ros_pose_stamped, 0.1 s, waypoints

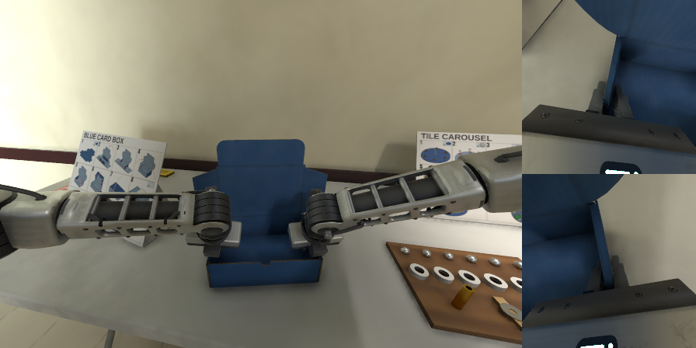R 511 -128 23, 49 -6 -87, 5 -99 9, 14. L 499 114 37, 49 16 -85, 5 -99 -15, 17. Base. Camera 131 0 410, 91 -1 -42, -1 -100 0
right_pose: {position: {x: 0.5105, y: -0.1282, z: 0.0226}, orientation: {x: 0.966, y: 0.036, z: 0.252, w: 0.039}}
right_gripper: {position: 0.0142}
left_pose: {position: {x: 0.4995, y: 0.1138, z: 0.0370}, orientation: {x: -0.963, y: -0.004, z: -0.257, w: 0.081}}
left_gripper: {position: 0.0173}
base: {forward: 0.0000, left: 0.0000, turn_left: 0.000}

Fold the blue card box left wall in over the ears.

right_pose: {position: {x: 0.5114, y: -0.1282, z: 0.0172}, orientation: {x: 0.964, y: 0.039, z: 0.259, w: 0.049}}
right_gripper: {position: 0.0112}
left_pose: {position: {x: 0.4996, y: 0.1138, z: 0.0339}, orientation: {x: -0.964, y: -0.014, z: -0.257, w: 0.060}}
left_gripper: {position: 0.0100}
base: {forward: -0.0004, left: -0.0001, turn_left: 0.000}
